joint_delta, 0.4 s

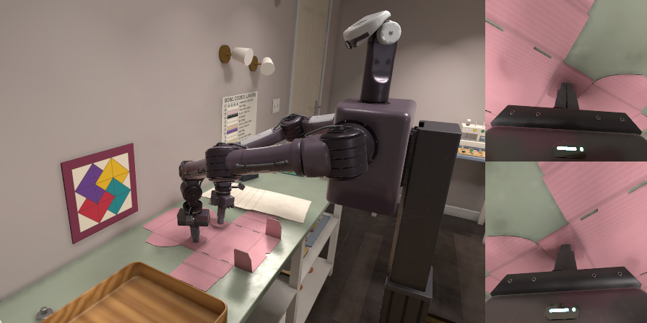R joints 79 9 -111 48 -60 11 68, 614 -84 843, 0 12 -99, -91 42 5, 0. L joints 78 9 -107 46 -62 9 65, 616 81 844, 0 -12 -99, 91 42 -5, 0. Torso joints 811. Base. Camera -38 935 1517, 46 -83 -32, -87 -49 4

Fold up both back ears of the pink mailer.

R518527513539488491510501 L516528511544488491507505 B500500500
